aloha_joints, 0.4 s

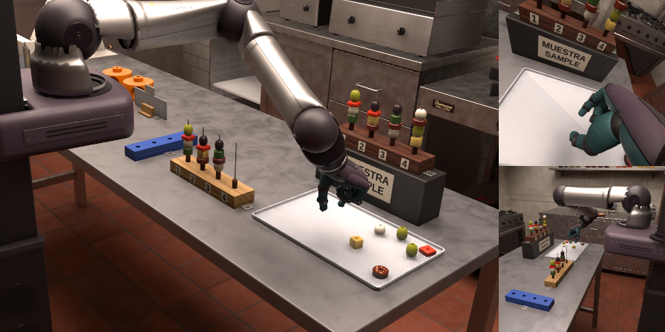R joints 3 90 -68 95 128 86 -96, 482 -281 82, 1 26 -97, 100 -10 -1, 17, tips 15 25 124, 15 69 126, 6 44 74, -10 40 66, -21 39 59. Torso joints 855. Base. Camera -319 -1090 657, 54 74 -41, 82 -57 5
[0.045, 1.574, -1.192, 1.662, 2.236, 1.502, -1.675, 0.17, 0.015, 0.025, 0.124, 0.015, 0.069, 0.126, 0.006, 0.044, 0.074, -0.010, 0.040, 0.066, -0.021, 0.039, 0.059, 0.855, 0.000, 0.000, 0.000]

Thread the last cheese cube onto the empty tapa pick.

[0.162, 1.659, -1.208, 1.457, 2.289, 1.407, -1.613, 0.17, 0.015, 0.024, 0.124, 0.015, 0.069, 0.125, 0.006, 0.044, 0.074, -0.010, 0.040, 0.066, -0.021, 0.039, 0.059, 0.858, 0.000, 0.000, 0.000]
